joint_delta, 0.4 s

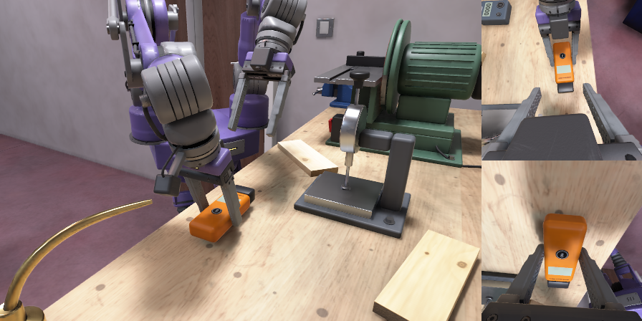R joints 3 50 98 15 99 -132, 609 -153 30, -22 26 -94, -77 -64 1, 51. L joints -16 13 105 21 57 -41, 544 -65 153, 36 -44 -82, -77 -64 0, 66. Torso joints 322. Camera 1059 -289 328, -86 33 -39, 37 93 -2

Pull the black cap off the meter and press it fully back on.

R502474395505499492490 L497492502498499503500
